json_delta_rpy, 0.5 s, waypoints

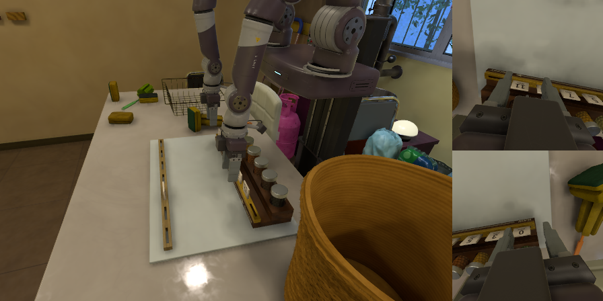R 322 -138 122, 0 0 -100, 0 -100 0, 59. L 342 236 129, 7 5 -100, 1 -100 -5, 59. Base. Camera 512 809 582, -22 -81 -54, -97 24 3

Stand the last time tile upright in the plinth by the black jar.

{"right": {"position": {"x": 1.2, "y": 0.0, "z": -0.3}}, "left": {"position": {"x": 179.6, "y": -50.5, "z": -22.3}, "rotation": {"roll": -1.9, "pitch": 3.5, "yaw": 0.1}}, "base": {"forward": -0.1, "left": 0.0, "turn_left": 0.0}}
